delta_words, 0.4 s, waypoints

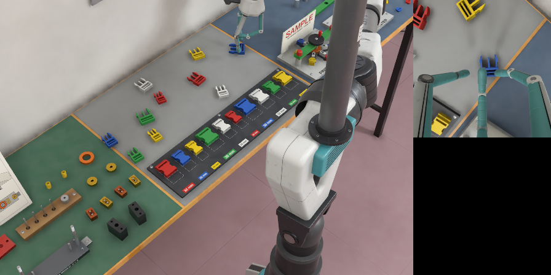R 114 1317 1556, -9 100 1, 61 5 79, 60, tips 0 -38 199, 32 19 200, 29 -17 160. Camera 1362, -1 76 65, 100 1 0

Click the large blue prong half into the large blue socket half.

R right 1 down 10 away 19 ccw 5 tipright 2 close 1t500500500i500500500m500500500
